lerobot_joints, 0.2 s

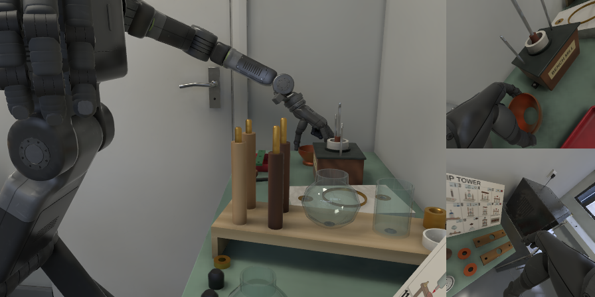R joints 116 102 -96 132 -120 105 -100, 288 -500 349, 0 0 -100, 50 -87 0, 96, tips 15 -12 123, 21 106 124, 4 106 125, -13 107 122, -28 104 102. L joints 60 60 -87 66 101 -27 -25, 535 438 50, 1 1 -100, -94 34 -1, 89, tips 15 4 124, 24 -99 125, 6 -100 125, -10 -43 56, -22 -42 51. Torso joints 372. Base. Camera 440 -759 377, -15 95 -26, 99 15 -3
{"right_j1.pos": 116.1, "right_j2.pos": 102.4, "right_j3.pos": -96.4, "right_j4.pos": 131.5, "right_j5.pos": -119.6, "right_j6.pos": 104.6, "right_j7.pos": -100.4, "right_grip.pos": 100, "right_thumb_x.pos": 15.0, "right_thumb_y.pos": -12.0, "right_thumb_z.pos": 123.1, "right_index_x.pos": 21.1, "right_index_y.pos": 105.6, "right_index_z.pos": 124.2, "right_middle_x.pos": 4.0, "right_middle_y.pos": 106.3, "right_middle_z.pos": 125.3, "right_ring_x.pos": -12.5, "right_ring_y.pos": 106.7, "right_ring_z.pos": 121.6, "right_little_x.pos": -28.1, "right_little_y.pos": 104.4, "right_little_z.pos": 102.2, "left_j1.pos": 60.0, "left_j2.pos": 59.7, "left_j3.pos": -86.5, "left_j4.pos": 65.8, "left_j5.pos": 100.6, "left_j6.pos": -27.2, "left_j7.pos": -24.7, "left_grip.pos": 92, "left_thumb_x.pos": 15.5, "left_thumb_y.pos": 4.3, "left_thumb_z.pos": 124.0, "left_index_x.pos": 23.7, "left_index_y.pos": -99.2, "left_index_z.pos": 125.4, "left_middle_x.pos": 6.2, "left_middle_y.pos": -99.6, "left_middle_z.pos": 125.3, "left_ring_x.pos": -9.8, "left_ring_y.pos": -43.2, "left_ring_z.pos": 55.8, "left_little_x.pos": -21.9, "left_little_y.pos": -42.1, "left_little_z.pos": 50.7, "t1.pos": 372.4, "forward.pos": 0.0, "left.pos": 0.0, "turn_left.pos": 0.0}

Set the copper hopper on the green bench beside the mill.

{"right_j1.pos": 116.1, "right_j2.pos": 102.4, "right_j3.pos": -96.4, "right_j4.pos": 131.5, "right_j5.pos": -119.6, "right_j6.pos": 104.5, "right_j7.pos": -100.4, "right_grip.pos": 100, "right_thumb_x.pos": 14.9, "right_thumb_y.pos": -12.0, "right_thumb_z.pos": 123.1, "right_index_x.pos": 21.1, "right_index_y.pos": 105.6, "right_index_z.pos": 124.2, "right_middle_x.pos": 3.9, "right_middle_y.pos": 106.3, "right_middle_z.pos": 125.3, "right_ring_x.pos": -12.6, "right_ring_y.pos": 106.7, "right_ring_z.pos": 121.6, "right_little_x.pos": -28.2, "right_little_y.pos": 104.3, "right_little_z.pos": 102.2, "left_j1.pos": 60.2, "left_j2.pos": 59.9, "left_j3.pos": -86.6, "left_j4.pos": 66.1, "left_j5.pos": 100.4, "left_j6.pos": -27.3, "left_j7.pos": -24.4, "left_grip.pos": 94, "left_thumb_x.pos": 15.5, "left_thumb_y.pos": 5.8, "left_thumb_z.pos": 124.0, "left_index_x.pos": 23.7, "left_index_y.pos": -100.6, "left_index_z.pos": 125.4, "left_middle_x.pos": 6.2, "left_middle_y.pos": -101.1, "left_middle_z.pos": 125.4, "left_ring_x.pos": -9.9, "left_ring_y.pos": -43.0, "left_ring_z.pos": 55.7, "left_little_x.pos": -21.5, "left_little_y.pos": -42.1, "left_little_z.pos": 50.6, "t1.pos": 372.4, "forward.pos": 0.0, "left.pos": 0.0, "turn_left.pos": 0.0}
